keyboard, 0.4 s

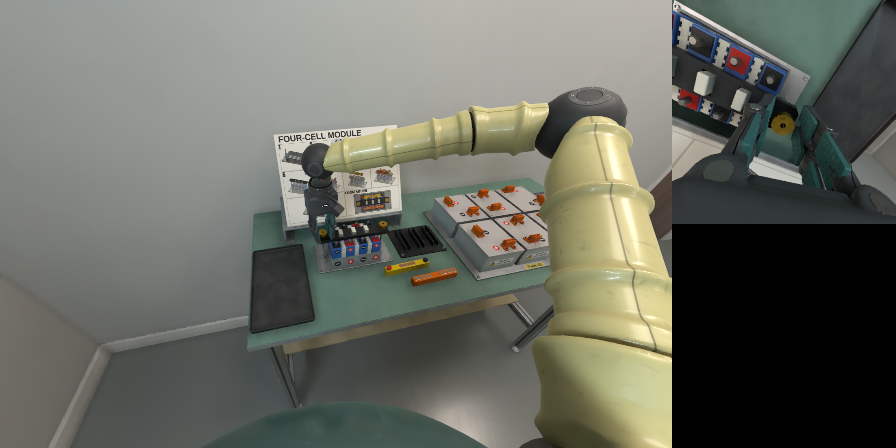R -41 503 551, 0 100 0, -92 0 -40, 33. Base. Camera 628, 0 65 76, 100 0 0

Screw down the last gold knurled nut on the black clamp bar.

> x33
